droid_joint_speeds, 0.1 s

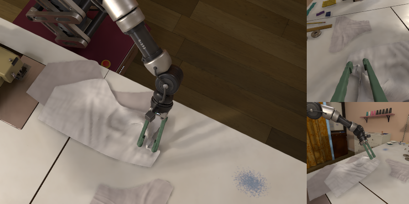R joints 32 74 14 47 -60 49 -91, 689 -476 810, 8 -60 -79, -99 -14 1, 34. Torso joints 169. Camera 812 -775 2105, -13 32 -94, 87 48 4

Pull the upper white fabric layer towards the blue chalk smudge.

[0.00, 0.08, -0.01, -0.08, 0.00, -0.02, -0.01, 0.65, 0.000]
